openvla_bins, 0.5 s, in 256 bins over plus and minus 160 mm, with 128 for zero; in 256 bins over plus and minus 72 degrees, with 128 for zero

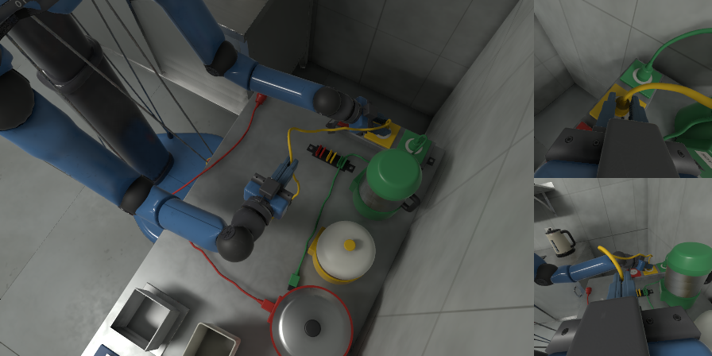R 53 -30 925, 52 -72 45, 85 48 -21, 5. L 345 -151 1208, 83 24 51, -5 94 -35, 27. Base. Camera 1174, -4 -33 -94

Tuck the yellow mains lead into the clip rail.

128 128 128 128 128 128 16 123 126 125 128 128 128 113 128 128 128
